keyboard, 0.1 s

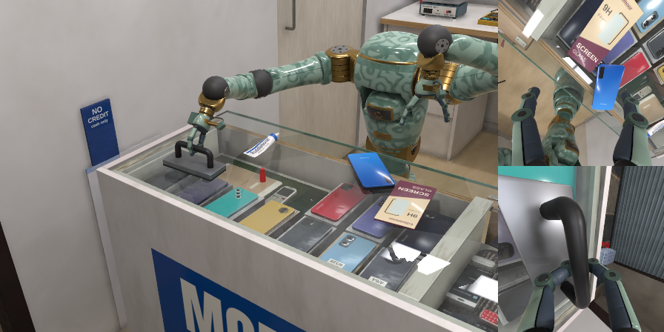R -169 593 1178, -37 71 -60, -37 -70 -61, 0, tips 0 -5 96, 0 -1 93. L 361 483 1067, 0 100 0, -100 0 -7, 83, tips 0 50 96, 0 -49 97. Camera 652, -2 48 88, 100 4 0

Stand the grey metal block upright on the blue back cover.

R> d14 r10 s1 q3 index 0 0 1
